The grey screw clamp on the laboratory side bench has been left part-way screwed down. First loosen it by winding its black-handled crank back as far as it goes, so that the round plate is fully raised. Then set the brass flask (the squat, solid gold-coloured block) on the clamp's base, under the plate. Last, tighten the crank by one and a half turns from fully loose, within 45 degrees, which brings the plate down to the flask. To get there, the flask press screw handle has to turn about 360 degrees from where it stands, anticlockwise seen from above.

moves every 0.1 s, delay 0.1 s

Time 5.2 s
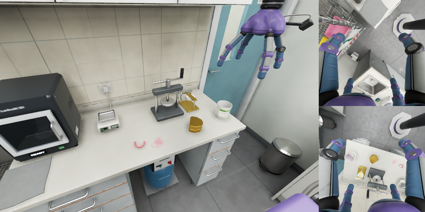C536 R591546384500600500401500512195t500390679i609500679m500609679r391500679 L309546271500600500594500533196t500610679i610500679m500390679r390500679

hold
Rt500509504i495500502m500495502r505500502
Rt500544512i477502509m500477509r523501509
Rt500583508i450504512m499450512r550502512
Rt500610488i439505510m499439510r561503510
Rt500595472i444504503m499444503r556503503
Rt500557474i465502499m500465499r535502499
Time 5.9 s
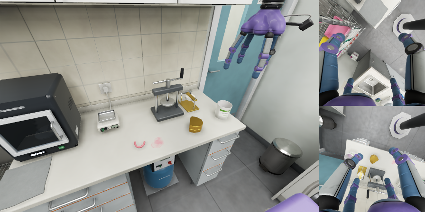C536 R591546384500600500401500512082t500468689i570503691m499570691r430502691 L309546271500600500594500533196t500610679i610500679m500390679r390500679

Rt500522486i490501499m500491500r510501500
Rt500506495i497500499m500497499r503500499
Rt500495503i493498490m500493490r507499490
Rt500485510i488496469m501488469r512497469
Rt500479514i495495449m501495449r504497449
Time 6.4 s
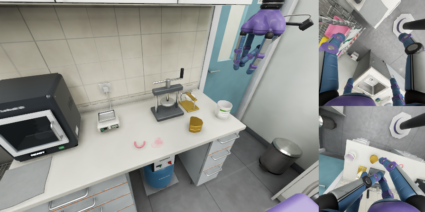C536 R591546384500600500401500512000t500524664i536505689m499536689r464503689 L309546271500600500594500533196t500610679i610500679m500390679r390500679

Rt500484510i504496455m501503455r496497455
Ri510498471m500500468r490499471
Rt500494503m500504487r494500492
Ri504500496m500504495r496500496
Rr498500497
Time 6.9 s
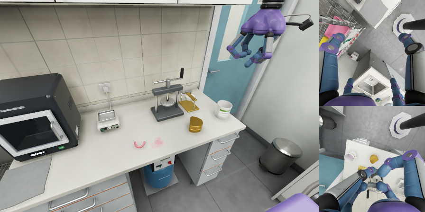C536 R591546384500600500401500512008t500503677i532500634m500530635r468500635 L309546271500600500594500533196t500610679i610500679m500390679r390500679

R496504504502500503500i501500499m500503499
R489511510504499507500
R482516516507499511500
R478517519508500514500
R475515519509501516500
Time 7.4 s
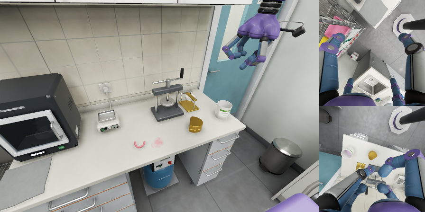C536 R587550388491599505401491511014t500500679i534500632m500534632r466500632 L309546271500600500594500533196t500610679i610500679m500390679r390500679

R473513519510501518500
R472510519510502518500
R472507518509504518500
R472503518508505518500
R473500517507505519500
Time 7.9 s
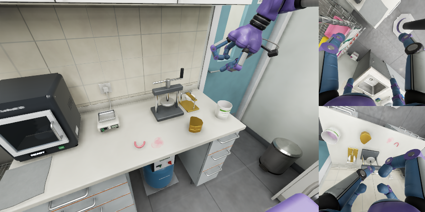C536 R572555398464591521408461511014t500500679i534500632m500534632r466500632 L309546271500600500594500533196t500610679i610500679m500390679r390500679

R475498516507506519500
R477496516507507518500
R479494515506507518500
R480492515505508518500
R482492514504508518500
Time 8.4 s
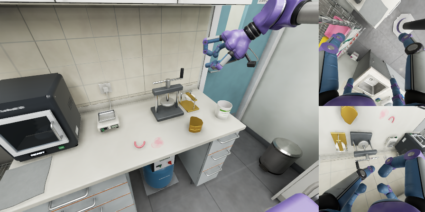C536 R558554408441573536426434514014t500500679i534500632m500534632r466500632 L309546271500600500594500533196t500610679i610500679m500390679r390500679

R484490514504508518500
R486489514503509518500
R489489514502509518500
R491489513502509518500
R493488513501510518500
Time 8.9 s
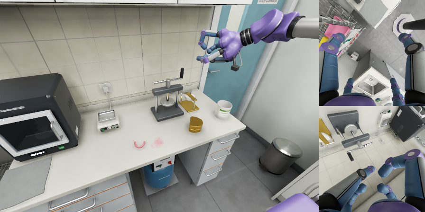C536 R550548415429550549453414519014t500500679i534500632m500534632r466500632 L309546271500600500594500533196t500610679i610500679m500390679r390500679

R495488513501510518500
R496489512500510517500
R499491512499510517500
R501491512499510517500
R503492512498510517500
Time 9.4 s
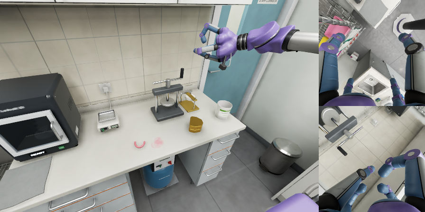C536 R547541422427528562485404525014t500500679i534500632m500534632r466500632 L309546271500600500594500533196t500610679i610500679m500390679r390500679

R504493512498511516500
R505495511497511516500
R507496510497510516500
R509498510496510516500
R509499509496511515500
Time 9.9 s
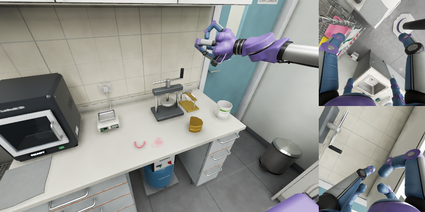C536 R550537429434510575519406529014t500500679i534500632m500534632r466500632 L309546271500600500594500533196t500610679i610500679m500390679r390500679

R510501509495511515500
R511503508495511515500
R512506508494511515500
R513508507494511514500
R513510506493510514500
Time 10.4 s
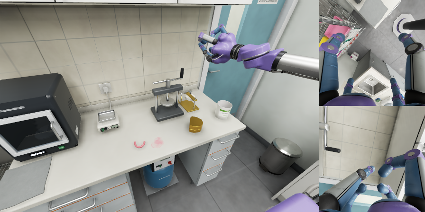C536 R556538434449501586549419531014t500500679i534500632m500534632r466500632 L309546271500600500594500533196t500610679i610500679m500390679r390500679

R513511505493510514500
R513513504492511514500
R512516502492511513500
R512518501491511513500
R512520500491511513500
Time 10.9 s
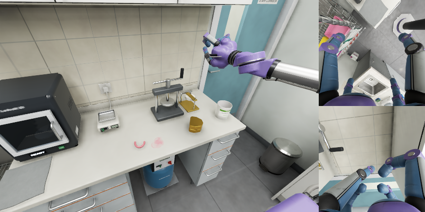C536 R564544437466502594574438528014t500500679i534500632m500534632r466500632 L309546271500600500594500533196t500610679i610500679m500390679r390500679

R509529500493508509500
R504541501
R501549502499501501500
R500551500
R502537500498502501500
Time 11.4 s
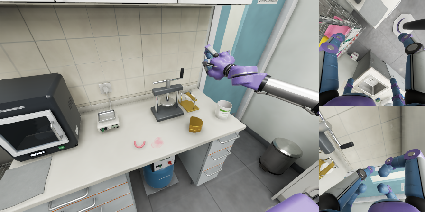C536 R568562437475507597584452525014t500500679i534500632m500534632r466500632 L309546271500600500594500533196t500610679i610500679m500390679r390500679

R499516501495502503500
R495501503493501505500
R492498503493500505500
R491499504491501506500
R490498506487503508500
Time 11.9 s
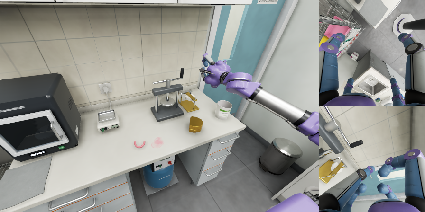C536 R567572438477514596587459527014t500500679i534500632m500534632r466500632 L309546271500600500594500533196t500610679i610500679m500390679r390500679

R487497508485503509500
R486497508484503510500
R487497508484503511500
R487497509484503511500
R487498509484504510500
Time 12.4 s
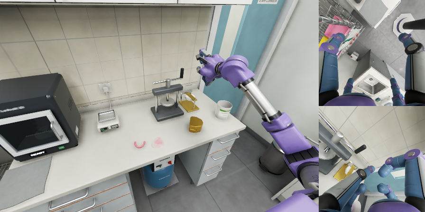C536 R560571442476535591593483531014t500500679i534500632m500534632r466500632 L309546271500600500594500533196t500610679i610500679m500390679r390500679

R487498509484504510500
R487498509484504510500
R487498510484504510500
R486499511484503510500
R486499511484503510500
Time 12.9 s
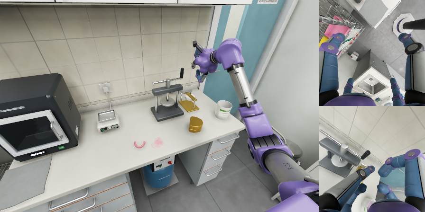C536 R553571446472554579596510527014t500500679i534500632m500534632r466500632 L309546271500600500594500533196t500610679i610500679m500390679r390500679

R486499510485504509500
R486498510485504509500
R486499510485503509500
R488499509487503509500
R491500507490502507500
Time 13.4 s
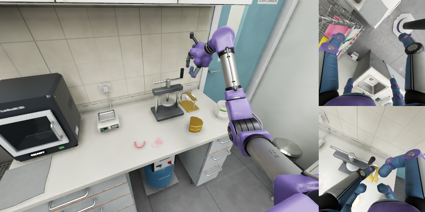C536 R545571451465569563593534515014t500500679i534500632m500534632r466500632 L309546271500600500594500533196t500610679i610500679m500390679r390500679

R493499505492502505500
R496500503495501503500
R498500501
R500500500
hold
